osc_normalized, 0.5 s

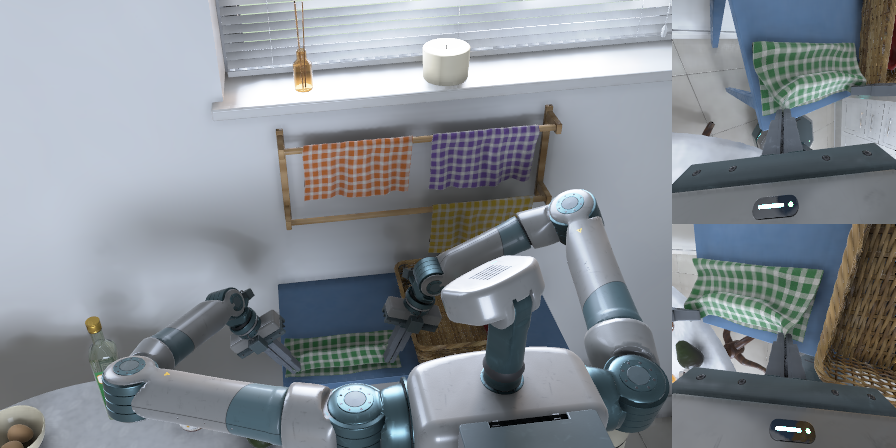R 520 114 40, 0 37 -93, 0 -93 -37, 2. L 521 349 39, 0 -54 -84, 0 -84 54, 2. Base. Camera -752 311 1364, 81 -5 -58, -10 -99 -5

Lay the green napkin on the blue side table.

[-0.033, -0.013, -0.068, 0.133, 0.004, 0.000, 1.00, -0.038, 0.017, -0.076, -0.170, -0.009, 0.000, 1.00, 0.000, 0.000, 0.000]
